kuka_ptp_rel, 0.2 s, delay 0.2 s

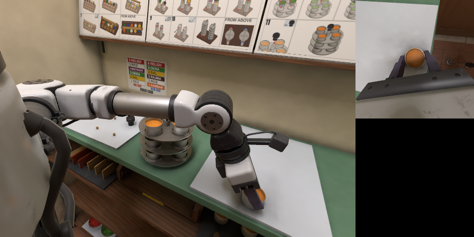R joints -62 83 91 139 99 63 -8, 593 -155 42, 18 -50 -85, -94 -33 0, 50. Torso joints 627. Camera 274 -114 364, 78 40 -48, 48 -88 5

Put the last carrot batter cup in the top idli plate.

PTP_REL {A1 -0.86, A2 1.54, A3 -3.71, A4 0.35, A5 -4.20, A6 1.20, A7 0.69}
GRIP(39.7)
